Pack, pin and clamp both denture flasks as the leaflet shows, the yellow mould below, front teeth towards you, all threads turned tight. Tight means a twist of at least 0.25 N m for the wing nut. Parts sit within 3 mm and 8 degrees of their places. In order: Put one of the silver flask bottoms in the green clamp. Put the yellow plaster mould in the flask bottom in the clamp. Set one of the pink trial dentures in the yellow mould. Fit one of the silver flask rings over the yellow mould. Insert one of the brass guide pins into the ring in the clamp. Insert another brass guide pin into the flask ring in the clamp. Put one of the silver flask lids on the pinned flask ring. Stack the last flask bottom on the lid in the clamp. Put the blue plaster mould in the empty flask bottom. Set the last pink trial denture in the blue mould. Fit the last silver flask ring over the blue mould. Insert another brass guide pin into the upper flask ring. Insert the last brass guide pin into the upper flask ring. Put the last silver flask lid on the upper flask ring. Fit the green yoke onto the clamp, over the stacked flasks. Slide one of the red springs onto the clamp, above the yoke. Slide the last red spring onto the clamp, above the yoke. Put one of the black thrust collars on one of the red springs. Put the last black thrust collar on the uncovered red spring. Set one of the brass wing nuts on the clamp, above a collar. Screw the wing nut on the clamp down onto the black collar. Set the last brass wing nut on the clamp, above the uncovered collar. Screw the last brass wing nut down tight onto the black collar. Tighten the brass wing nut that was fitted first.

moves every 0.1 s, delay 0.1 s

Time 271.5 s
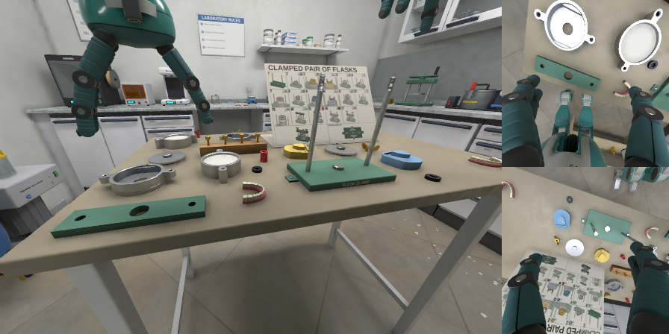C524 R570470340501600499415500447126t500425646i512574647m488574647e615444291 L464510306500600500585500552126t500575645i512426647m488426647e415458250 E468524

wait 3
R499501501
R499502501
R498502501501500499500e499500501
R498503501e499499501
R498503502501499499500e499497500
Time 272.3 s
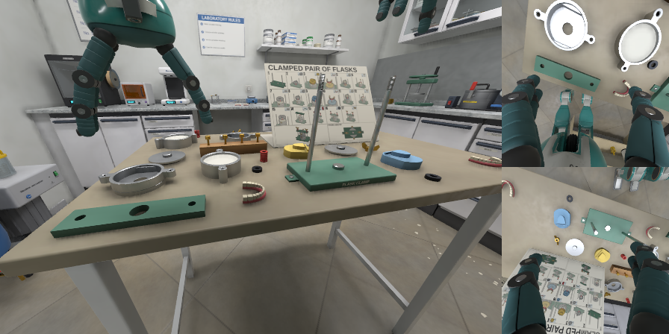C524 R569471341501600500415501447126t500425646i512574647m488574647e615443291 L464510306500600500585500552126t500575645i512426647m488426647e414458250 E468524

R499504502501499499500e500496499
R499506502e500497499
R499505502501500499500e500497499
R499507502e499497499
R499506501501500499500e500497498
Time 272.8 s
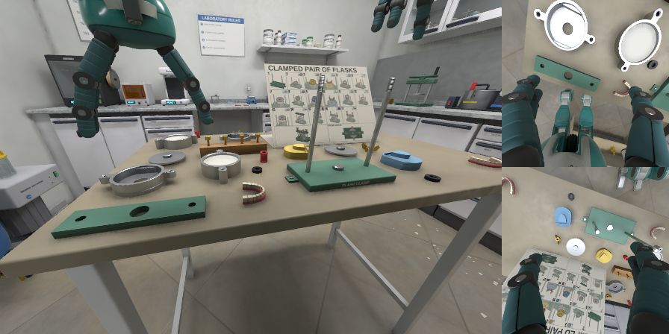C524 R569474342503600501416504446126t500425646i512574647m488574647e615442290 L464510306500600500585500552126t500575645i512426647m488426647e415458250 E468524

R501507501e500497497
R501507501e499480487
R502508500e501491492
R502507500501501501500e505509500
R502508500e506509500
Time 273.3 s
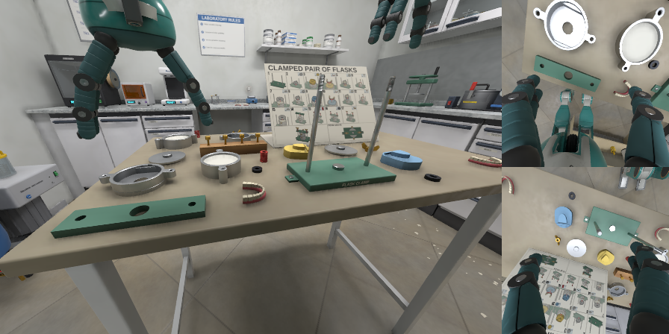C524 R569478342504600502416505446126t500425646i512574647m488574647e615438287 L464510306500600500585500552126t500575645i512426647m488426647e415458251 E468524

R502512499e505506499
R501513498499500501500e505504497
R501511498e504503497
R502509498499501501500e504502496
R501509498499501502500e504502496
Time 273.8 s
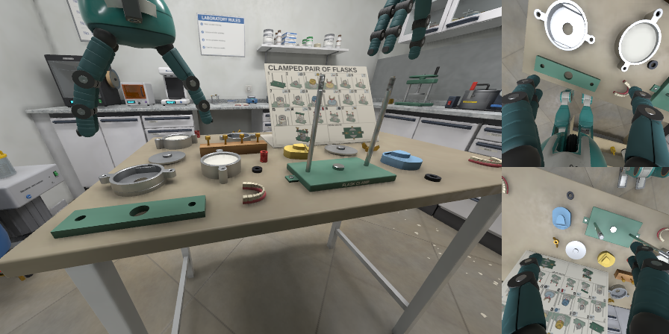C524 R570483341503600502415503447126t500425646i512574647m488574647e617441286 L464510306500600500585500552126t500575645i512426647m488426647e415458250 E468524

R500508498499500502500e503502497
R500507498e502502498
R500506498e502502498
R500504499500500501500e502502499
R500502499
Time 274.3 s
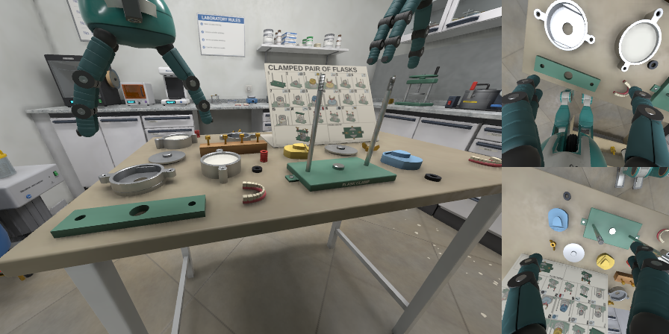C524 R570487340501600501415501447126t500425646i512574647m488574647e619442285 L464510306500600500585500552126t500575645i512426647m488426647e415458250 E468524

R500501499
R500501500499500500500
hold
R500500500
hold
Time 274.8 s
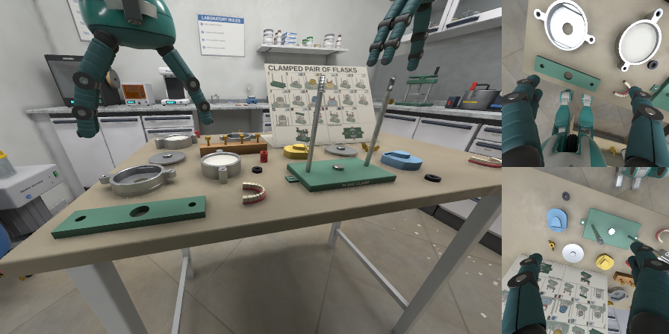C524 R570487340500600500415500447126t500425646i512574647m488574647e619442285 L464510306500600500585500552126t500575645i512426647m488426647e415458250 E468524

R500498500500494500500t500507500i500493500m500493500
R500495501500482500500t500512500i500488500m500488500
R501493502500471500500t500511500i500489500m500489500
R501494503501463500500t500509499i500490499m500490499
R501496504501459499500t500507500i500489500m500489500
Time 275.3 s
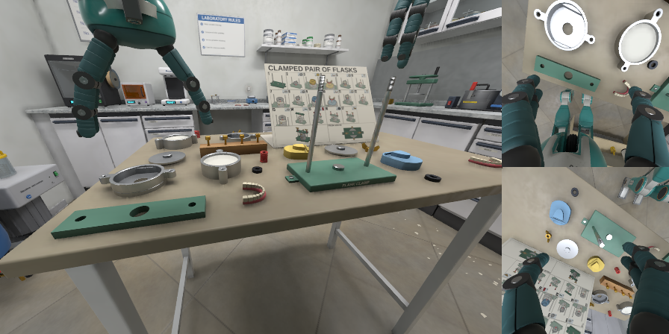C524 R570485341500600500436500423108t500437646i512562647m488562647e619442285 L464510306500600500585500552126t500575645i512426647m488426647e415458250 E468524

R501497504500457499500t500506500i500489500m500489500
R501498504500457500500t500506500i500488500m500488500
R501498503501457500500t500507500i500489500m500489500
R501498503501457499500t500507500i500496500m500496500
R501499503500457499500t500508500i500495500m500495500
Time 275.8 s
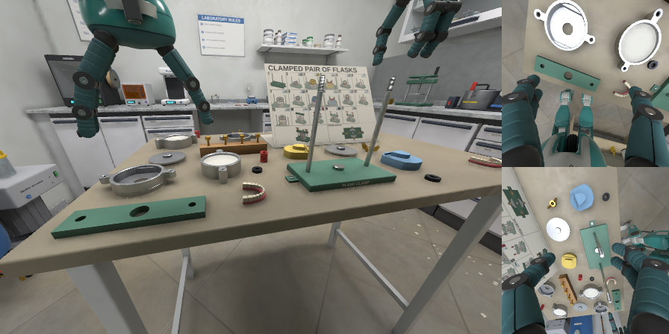C524 R571484343500600500513500401082t500447646i512545647m488545647e618442286 L464510306500600500585500552126t500575645i512426647m488426647e415458250 E468524

R501499504500456500500t500508500
R501499504500456500500t500499500i500498500m500498500
R501499503501457500500t500507499i500491499m500491499
R501499503501457500500t500503500i500499500m500499500
R501499504500457499500t500504500
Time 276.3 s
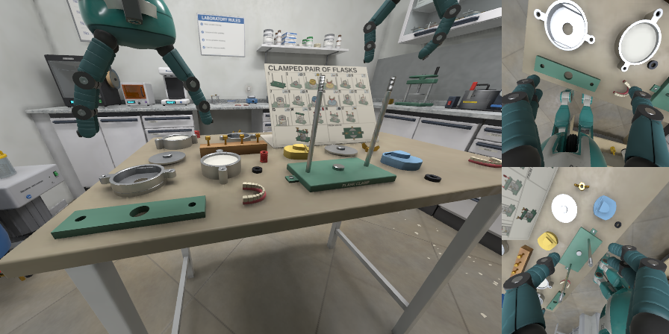C524 R571483345500600500581500442068t500455646i512539646m488539646e617442287 L464510306500600500585500552126t500575645i512426647m488426647e415458250 E468524

R501499504500457499500t500501500
R501499504501456500500
R502499503501456500500
R502499503500460500500
R501500502500468500500
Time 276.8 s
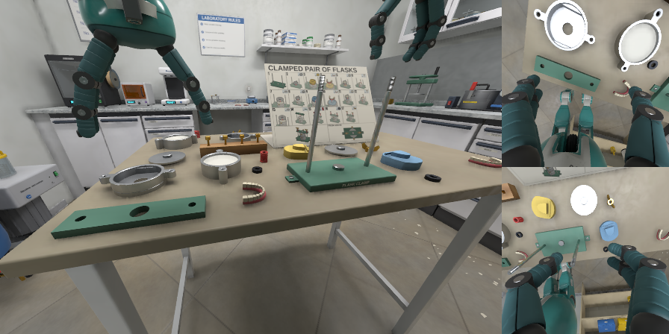C524 R572483347500600500598500520067t500457646i512541647m488541647e616442288 L464510306500600500585500552126t500575645i512426647m488426647e415458250 E468524

R500500502500478500500
R500499501500489499500
hold
hold
hold
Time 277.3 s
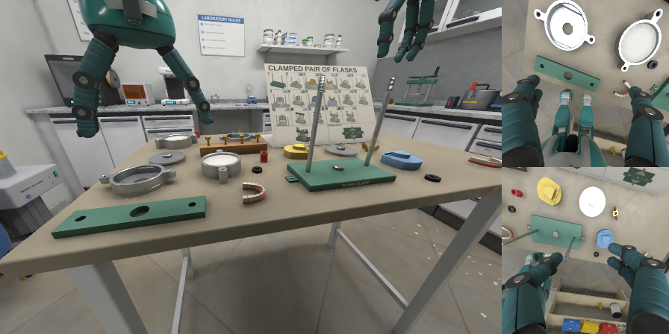C524 R572483347500600500589500546067t500457645i512541647m488541647e616442289 L464510306500600500585500552126t500575645i512426647m488426647e415458250 E468524

B503499494
B508498482
R500501501 B513496468
B519493455
B524491444
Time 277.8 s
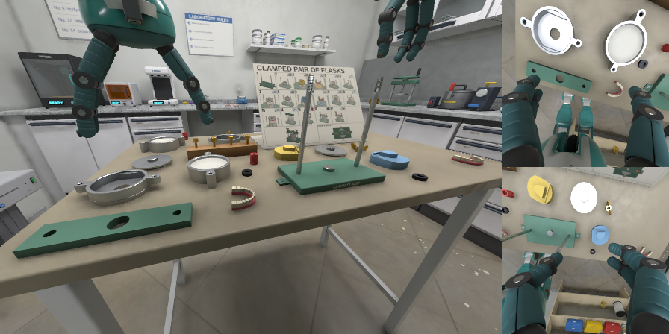C524 R572482347501600500589499546067t500457645i512541647m488541647e615442290 L464510306500600500585500552126t500575645i512426647m488426647e414458248 E468524

B527490436
B529489431
B530489427
B530489427
B529489429
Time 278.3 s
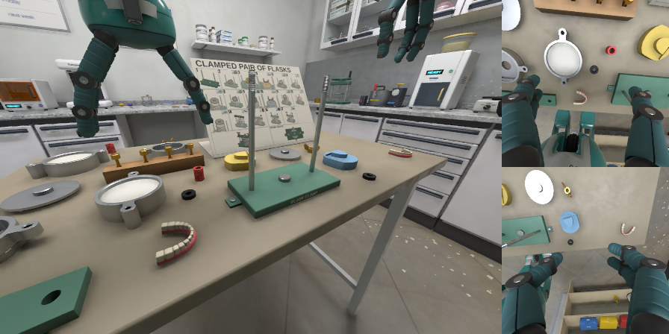C524 R572483347500600500589500546067t500457645i512541647m488541647e614442290 L464510306500600500585500552126t500575645i512426647m488426647e414458246 E468524

B527490434
B524491442
B520493453
B515495465
B509497477
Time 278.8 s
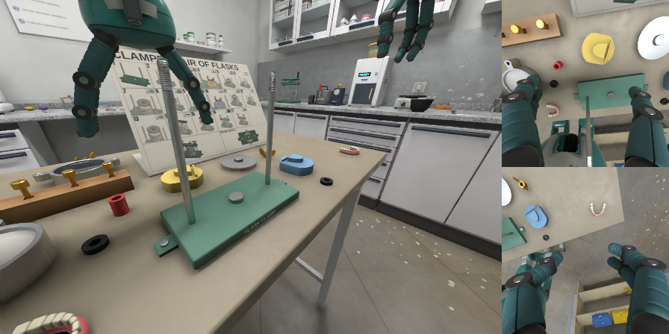C524 R572483347500600500589500546067t500457645i512541647m488541647e615442289 L464510306500600500585500552126t500575645i512426647m488426647e414458248 E468524

hold
hold
hold
hold
hold
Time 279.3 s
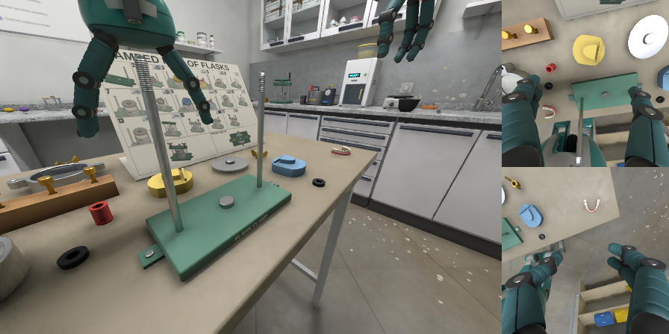C524 R572483347500600500589500546067t500457645i512541647m488541647e616442289 L464510306500600500585500552126t500575645i512426647m488426647e415458251 E468524

hold
hold
hold
L494501492500497500500t500492500i500509500m500509500
L486502482500494500500t500493502i500503501m500503501
L477503471500491500500t500488504i500509503m500509503
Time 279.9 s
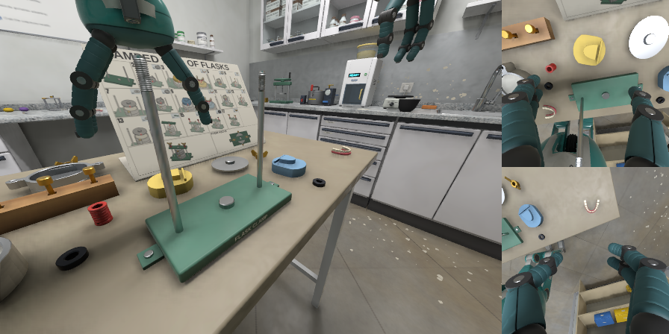C524 R572483347500600500589500546067t500457645i512541647m488541647e616442289 L463510305500600500584500553126t500573646i512428647m488428647e413458249 E468524

L471504463500488500500t500498499i500504499m500504499
L466505457500485500500t500500498i500502499m500502499
L464506453499484500500t500502497i500500498m500500498
L463506452499484500500t500499499i500501499m500501499
L462506452499484500500t500494502i500505501m500505501
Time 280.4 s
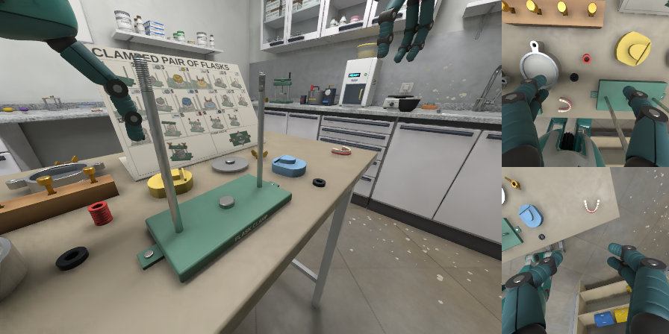C524 R572483347500600500589500546067t500457645i512541647m488541647e616442289 L447513284500600501569499572115t500567646i512435647m488435647e393459232 E468524

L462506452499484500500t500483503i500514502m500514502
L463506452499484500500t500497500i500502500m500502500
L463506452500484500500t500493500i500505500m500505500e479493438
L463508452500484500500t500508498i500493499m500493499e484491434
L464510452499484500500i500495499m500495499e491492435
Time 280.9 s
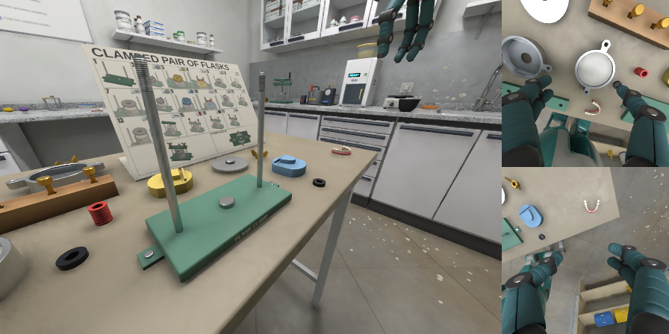C524 R572483347500600500589500546067t500457645i512541647m488541647e616442289 L427516258500600501544499590098t500557647i512442648m488442648e377458201 E468524

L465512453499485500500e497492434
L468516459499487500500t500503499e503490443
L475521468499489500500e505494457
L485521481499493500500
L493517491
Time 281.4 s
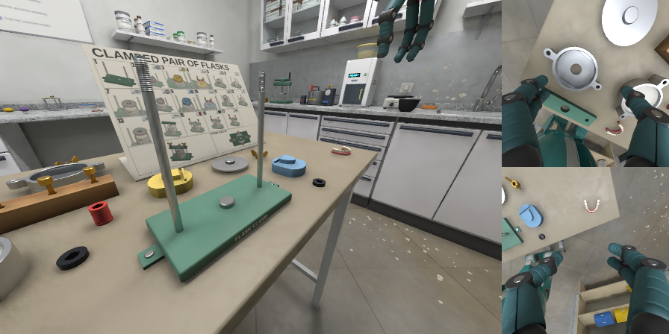C524 R572483347500600500589500546067t500457645i512541647m488541647e616442289 L409525235501600500519500598109t500563646i512437647m488437647e376454169 E468524

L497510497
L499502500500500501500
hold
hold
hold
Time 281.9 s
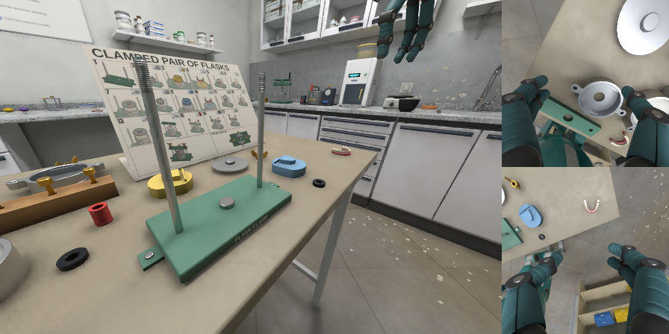C524 R572483347500600500589500546067t500457645i512541647m488541647e616442289 L407529232500600500516500599109t500564646i512437647m488437647e376455166 E468524

hold
L503494502500508500500
L507489503500517500500
L511490505500527500500
L514495507500535500500
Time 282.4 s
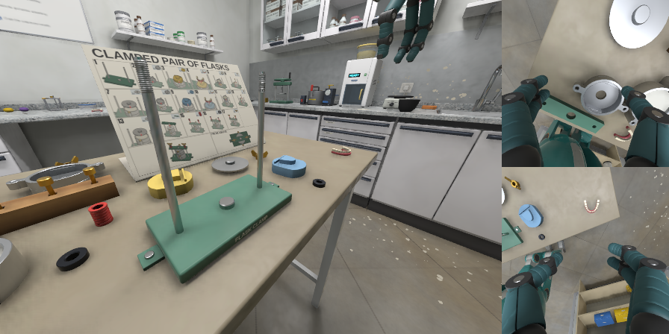C524 R572483347500600500589500546067t500457645i512541647m488541647e616442289 L409527233500600500529500596109t500564646i512437647m488437647e376454167 E468524

L515498509500539500500
L515499508500539500500
L515502508500538500500e498504518
L514505507500536500500e499503518
L510508505499527500500e498508514
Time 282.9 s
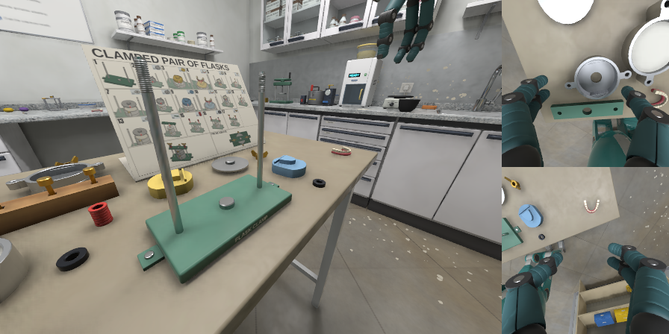C524 R572483347501600500589500546067t500457645i512541647m488541647e616442289 L417526237500600501584500554109t500564646i512437647m488437647e374457176 E468524

L506509503500517500500e499508509
L503507501500508500500
hold
hold
hold
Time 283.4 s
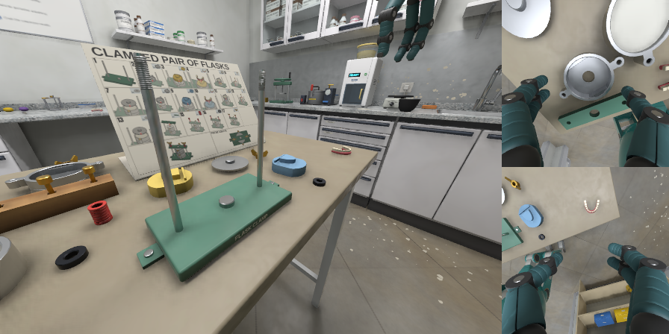C524 R572482347500600500589500546067t500457645i512541647m488541647e616442289 L420528239500600500596500527109t500564646i512437647m488437647e374459181 E468524

hold
L502508501
L504517502
L503522501
L502521500500501500500
L501516500
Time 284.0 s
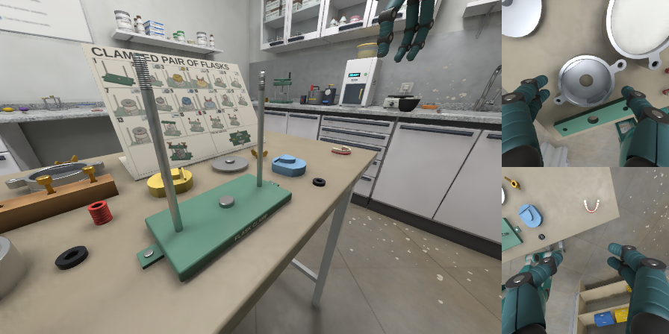C524 R572482347500600500589500546067t500457645i512541647m488541647e616442289 L421534239500600500596500527109t500564646i512437647m488437647e373463183 E468524

L500510500
L500504500
L500501500
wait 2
Lt500493500i500505500m500505500
hold
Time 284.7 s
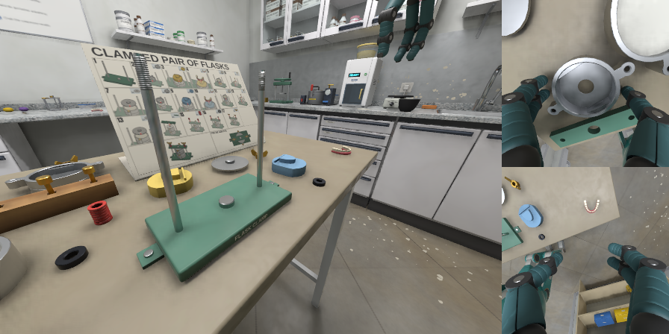C524 R572482347500600500589500546067t500457645i512541647m488541647e616442289 L421539239500600500596500527109t500564646i512437647m488437647e373466183 E468524

Lt500495500
Li500505500m500505500
Li500505500m500505500
Lt500499500i500505500m500505500
Lt500497500i500505500m500505500
Lt500497500i500505500m500505500
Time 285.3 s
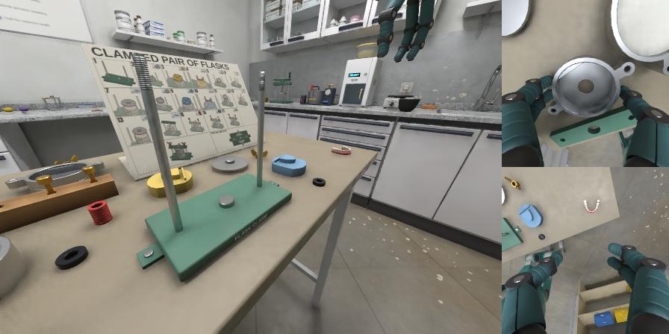C524 R572482347500600500589500546067t500457645i512541647m488541647e616442289 L421539239500600500596500527093t500557646i512447647m488447647e373466183 E468524

Lt500496500i500505500m500505500
Lt500501500i500501500m500505500
Lt500491500i500507500m500507500
Lt500479500i500515500m500515500
Lt500470498i500522499m500521499
Lm500521499
Lt500469497i500524498m500524498
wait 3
L500495500
L500489500
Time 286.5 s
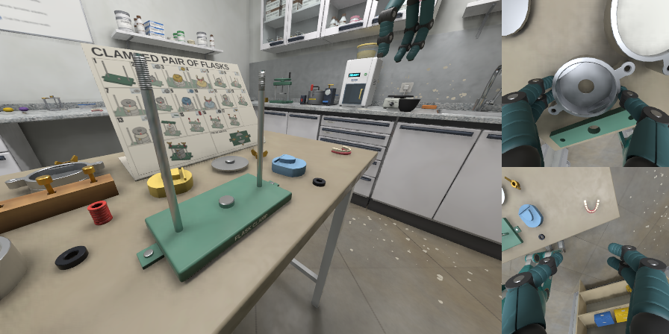C524 R572482347500600500589500546067t500457645i512541647m488541647e616442289 L421539239500600500596500527086t500553645i512450646m488451647e373466183 E468524

L501482501500501500500
L504474503
L512465508500498500500
L520458515500493499500e504483525
L528457522500488499500e507483538
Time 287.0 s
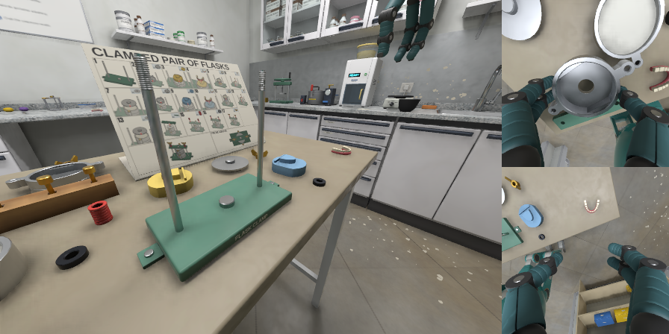C524 R572482347500600500589500546067t500457645i512541647m488541647e616442289 L425525241500600500596500529086t500553645i512450646m488451647e374461185 E468524

L533459526500484500500e511485548
L536461529500482500500e516485553
L537463530500481499500e520482551
L537463530500481500500e524478547
L538463529500481500500e528477544
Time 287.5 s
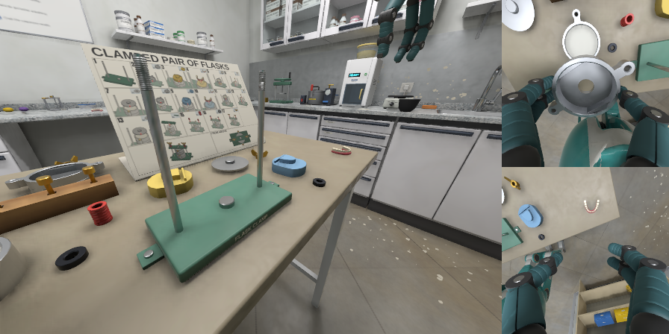C524 R572483347501600500589500546067t500457645i512541647m488541647e616442289 L443504256500600500582500557086t500553645i512450646m488451647e381452210 E468524

L538464530500481499500e531476540
L538467530500481499500
L540469531501482500500
L543473532501482500500
L545482534500481500500
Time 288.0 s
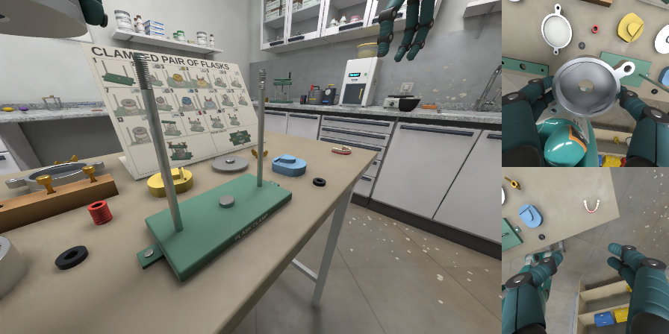C524 R572482347501600500589500546067t500457645i512541647m488541647e616442289 L465485273500600500557500582086t500553645i512450646m488451647e399439233 E468524

L546490535500481500500
L546499534501481500500
L542507532501481499500
L531518526501483499500
L519529519501484500500
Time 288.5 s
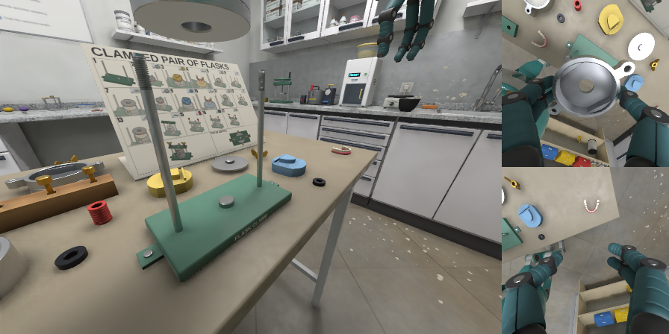C524 R572482347501600500589500546067t500457645i512541647m488541647e616442289 L489484291500600499523501597086t500553645i512450646m488451647e425434249 E468524

L508542513501485500500
L500552508501485500500
L496558505501485499500
L495558504501487499500
L496552503500490500500
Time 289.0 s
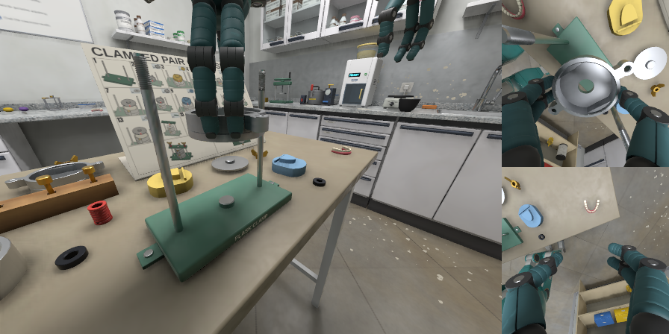C524 R572482347500600500589500546067t500457645i512541647m488541647e616442289 L491511297500600500494500600086t500553645i512450646m488451647e430445255 E468524

L497544501500492500500
L499532500
L499520500
L500509500e502501500
hold
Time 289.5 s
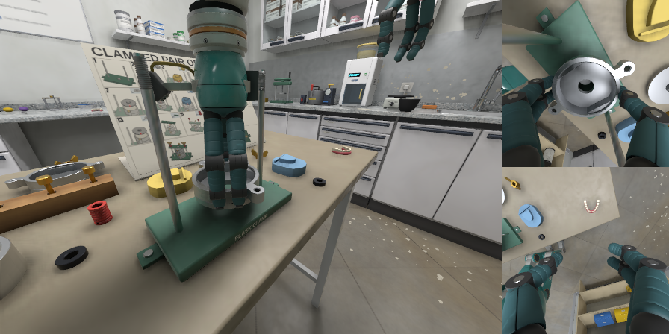C524 R572482347500600500589500546067t500457645i512541647m488541647e616442289 L490530297500600500485500599086t500553645i512450646m488451647e429457257 E468524

hold
hold
hold
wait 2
L498502499
L497505499
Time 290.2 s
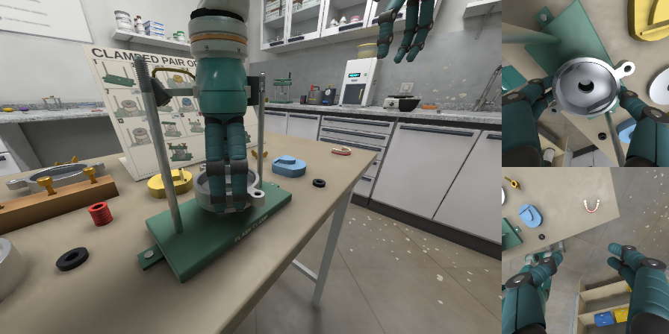C524 R572483347500600500589500546067t500457645i512541647m488541647e616442289 L490531297500600500485500599086t500553645i512450646m488451647e429457257 E468524

L498506499
L499505500
L500505500
L500505500
L500506500
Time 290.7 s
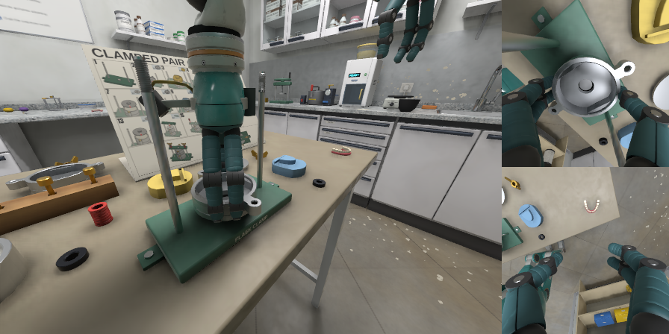C524 R572483347500600500589500546067t500457645i512541647m488541647e616442289 L489534297500600500485500599086t500553645i512450646m488451647e429458257 E468524

L500505500
L500503500
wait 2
L500501500t500485500i500512500m500512500
Lt500499500i500500501m500500501
Lt500501500i500499500m500499500
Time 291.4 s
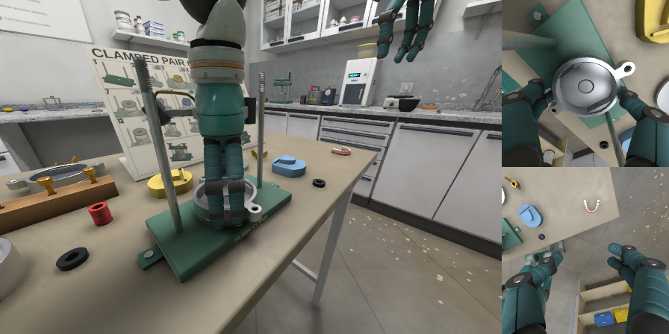C524 R572483347500600500589500546067t500457645i512541647m488541647e616442289 L490536297500600500485500599086t500554645i512450646m488451647e429460257 E468524

Lt500502500i500497500m500497500
Lt500503500i500497500m500497500
Lt500507500i500492500m500492500
Lt500507500m500492500
Lt500504500
hold
Lt500499500
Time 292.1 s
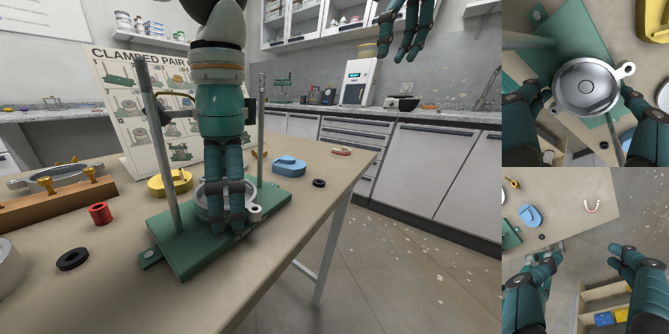C524 R572483347500600500589500546067t500457645i512541647m488541647e616442289 L490536297500600500485500599105t500562645i512440647m488440647e429460257 E468524

hold
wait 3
L500494500
L500487500
L500477501500501500500
L499469505500503500500
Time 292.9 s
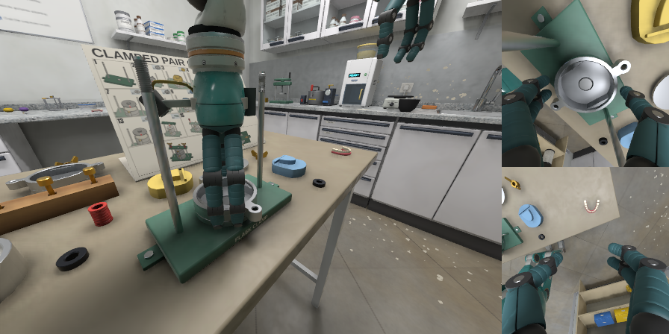C524 R572483347500600500589500546067t500457645i512541647m488541647e616442289 L490532297500600500486500599104t500562645i512440647m488440647e429458257 E468524

L496469516500512500500
L494476525500523500500
L487485526500533500500
L479492522500540501500
L474497517500543501500
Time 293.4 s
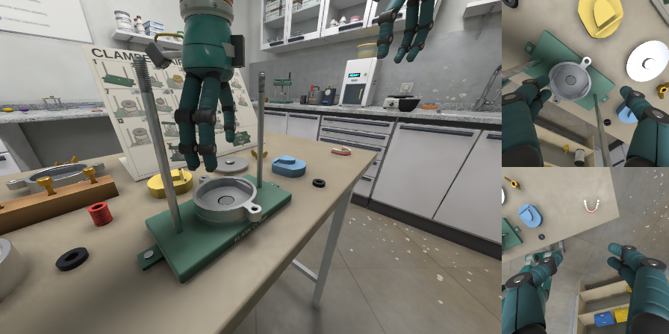C524 R572483347500600500589500546067t500457645i512541647m488541647e616442289 L485519307500600500526500597104t500562645i512440647m488440647e430454256 E468524

L474499512500544500500
L473499510500544500500
L473500509500544500500
L475501508500544500500
L475503508501543500500
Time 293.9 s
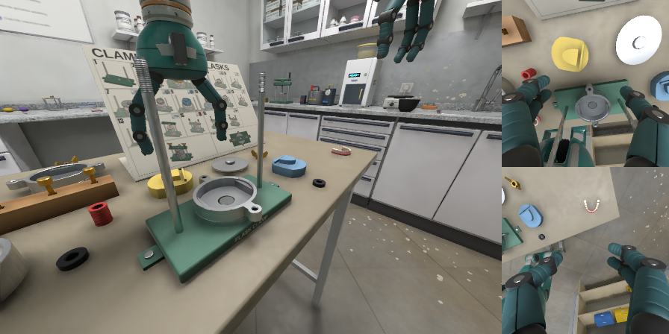C524 R572483347500600500589500546067t500457645i512541647m488541647e616442289 L471519314500600500589500546104t500562645i512440647m488440647e425457255 E468524

L477509507501541500500
L479515506500537501500
L487518503500524501500
L494518501500511500500
L498511500
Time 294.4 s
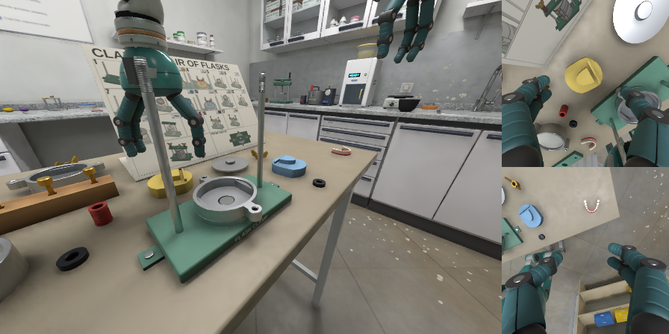C524 R572483347500600500589500546067t500457645i512541647m488541647e616442289 L460526317500600500599500487104t500562645i512440647m488440647e421461254 E468524

L500504500500501500500
hold
hold
hold
L499508500500501500500
L498516499500502500500
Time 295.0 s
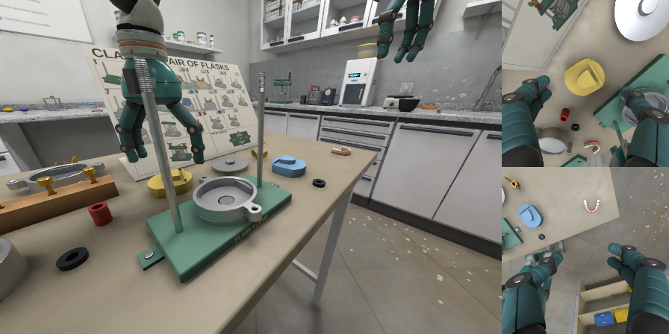C524 R572483347500600500589500546067t500457645i512541647m488541647e616442289 L460528317500600500599500485104t500562645i512440647m488440647e420463254 E468524

L498522499500502500500
L498522500
L499516500
L500510500
hold
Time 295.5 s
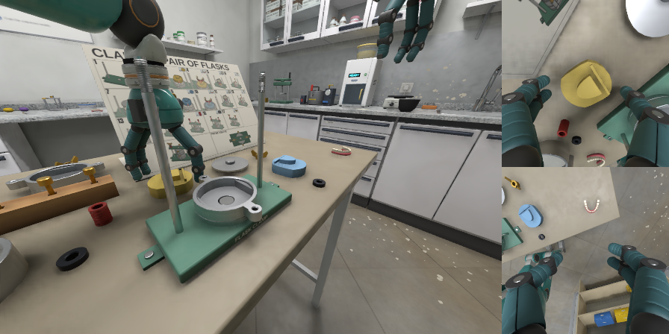C524 R572483347500600500589500546067t500457645i512541647m488541647e616442289 L459537316500600500598500482104t500562645i512440647m488440647e420469253 E468524

L500501500
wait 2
Lt500494500i500505500m500504500
hold
Li500505500m500504500
Li500505500m500505500
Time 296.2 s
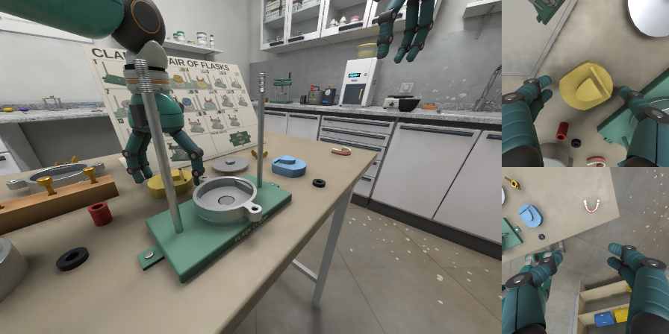C524 R572483347500600500589500546067t500457645i512541647m488541647e616442289 L459539316500600500598500482098t500557645i512443647m488443647e420469254 E468524

Lt500499500i500505500
Lt500498500i500505500m500505500
Lt500497500i500505500m500505500
Lt500496500i500505500m500505500
Lt500496500i500505500m500505500
Lt500496500i500505500m500505500
Lt500497500i500505500m500505500
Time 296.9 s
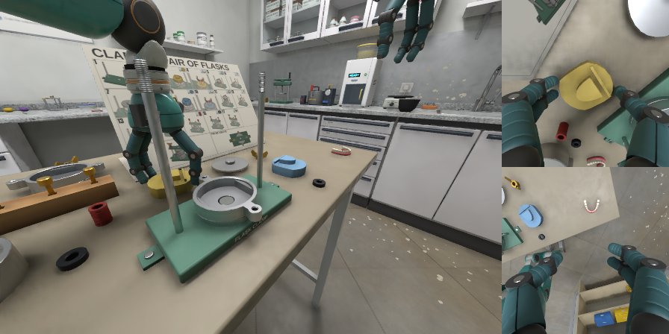C524 R572483347500600500589500546067t500457645i512541647m488541647e616442289 L459539317500600500598500482083t500552645i512453647m488452647e420469254 E468524

Lt500496500i500505500m500505500
Lt500496500i500501500m500505500
Lt500501500m500501500
Lt500494500i500505500m500504500
Lt500487500i500511500m500509500
Lt500481499i500514499m500513499
Lm500513499
Lt500481498i500515498m500515498
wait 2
L500495500
L500490500
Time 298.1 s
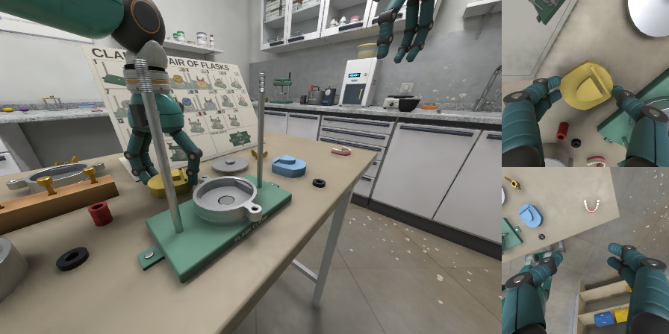C524 R572483347500600500589500546067t500457645i512541647m488541647e616442289 L459538316500600500598500482073t500548645i512457647m488457647e420469253 E468524

L501482500500498500500
L504476499500493500500
L512473497500482500500
L519474495500471500500
L523479494500464500500
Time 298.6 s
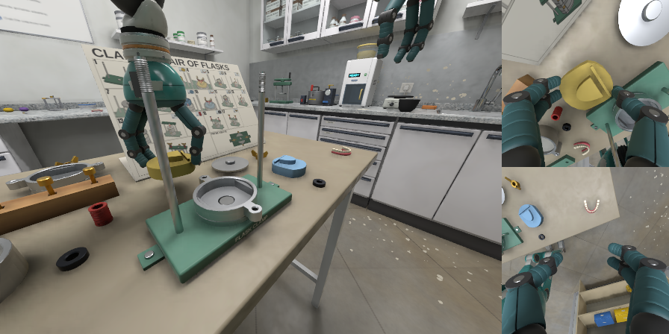C524 R572483347500600500589500546067t500457645i512541647m488541647e616442289 L463527316500600500600500502073t500548645i512457647m488457647e420463254 E468524

L524485493500461500500
L524489492500459500500
L523490492500459500500
L523491492500460500500
L523492492500460500500
